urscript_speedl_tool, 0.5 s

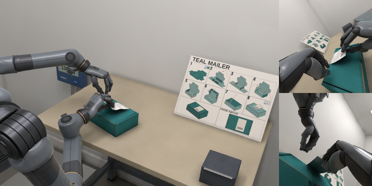R -107 683 1151, 61 45 65, 30 -90 33, 0, tips 17 38 123, 24 51 124, 6 51 124, -13 47 120. L -134 681 1254, 27 96 -8, -96 28 5, 4, tips 17 -37 124, 24 -57 125, 6 -57 124, -13 -57 121. Base. Camera 801, 2 48 88, 100 -5 0

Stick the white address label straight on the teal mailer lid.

speedl(in_tool([-0.001, -0.055, 0.006, -0.04, 0.00, 0.00]), a=5) # right
rq_move(255) # right
set_thumb([0.000, 0.000, 0.000]) # right
set_index([0.000, 0.000, 0.000]) # right
set_middle([0.000, 0.000, 0.000]) # right
set_ring([0.000, 0.000, 0.000]) # right
speedl(in_tool([0.000, 0.000, 0.000, 0.00, 0.00, 0.00]), a=5) # left
rq_move(245) # left
set_thumb([0.000, 0.000, 0.000]) # left
set_index([0.000, 0.000, 0.000]) # left
set_middle([0.000, 0.000, 0.000]) # left
set_ring([0.000, 0.000, 0.000]) # left
set_base([0.000, 0.000, 0.000])
